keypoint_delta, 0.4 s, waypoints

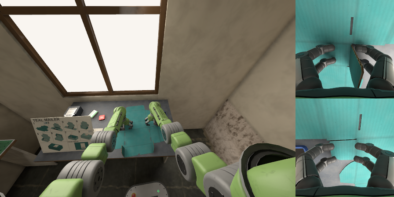R 40 853 509, -7 100 -1, -99 -7 -15, 45, tips 19 -30 130, 18 31 132, -18 30 131, -18 -30 131. L -205 864 469, 4 100 0, -99 4 -15, 44, tips 18 30 130, 18 -30 130, -18 -30 131, -18 30 131. Base. Camera 867, 0 71 71, 100 0 0

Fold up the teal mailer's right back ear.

R522508505492500500501499501t500500500i500500500m500500500r500500500 L508509501484498500493504501t500500500i500500500m500499501r500500500 B500500500
